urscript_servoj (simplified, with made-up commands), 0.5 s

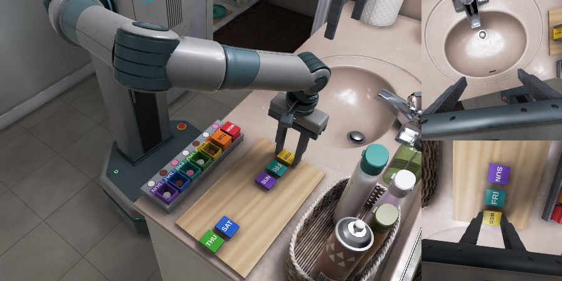R joints 106 14 -115 89 -74 69 -25, 633 -25 29, 0 0 -100, -100 -7 0, 43. L joints 114 49 -91 106 110 -102 58, 550 283 243, 0 0 -100, 0 -100 0, 128. Torso joints 584. Camera 899 -579 726, -47 48 -74, 71 70 0
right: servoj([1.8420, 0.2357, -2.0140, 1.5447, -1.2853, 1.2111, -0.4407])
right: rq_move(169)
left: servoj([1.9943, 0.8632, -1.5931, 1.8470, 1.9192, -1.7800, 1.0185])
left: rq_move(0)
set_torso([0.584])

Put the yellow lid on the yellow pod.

right: servoj([1.8631, 0.2431, -2.0027, 1.5519, -1.2702, 1.2279, -0.4405])
right: rq_move(181)
